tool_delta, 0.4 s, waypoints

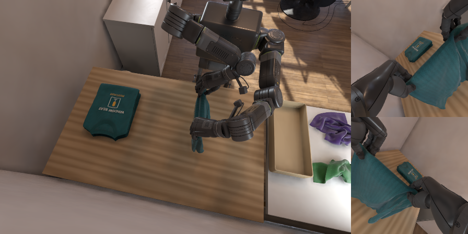R 137 727 437, -10 99 0, -99 -10 -4, 2, tips 21 62 116, 23 80 129, 4 78 127, -12 76 122, -27 78 109. L 90 727 257, -10 99 3, 93 10 -35, 5, tips 16 -31 125, 21 -51 126, 2 -50 126, -13 -48 122, -28 -48 109. Base. Camera 1070, -1 92 40, 100 1 0

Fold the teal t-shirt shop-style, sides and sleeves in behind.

R499502498500500497498t500513490i499485499m500496499r499499500l500500500 L499501497501500498495t504459481i497524489m503513493r500500499l500500500 B500500500
